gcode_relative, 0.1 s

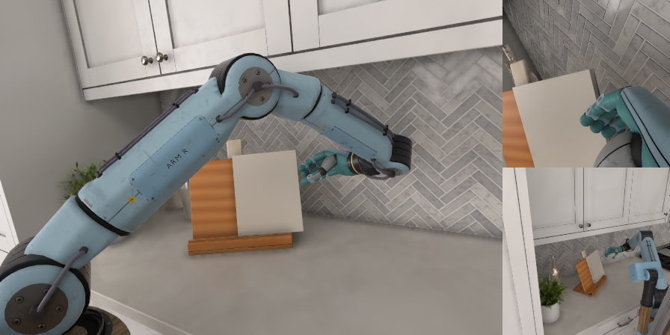R 827 -198 1122, -33 82 -46, 87 45 17, 55, tips 15 12 125, 21 82 125, 4 82 125, -12 83 122, -28 84 110. Camera 47 -578 1362, 79 56 -23, 55 -83 -11

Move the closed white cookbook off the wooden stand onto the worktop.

G91 G1 X8.5 Y-3.0 Z-4.4 A1.1 B3.5 C-0.8 S56.0
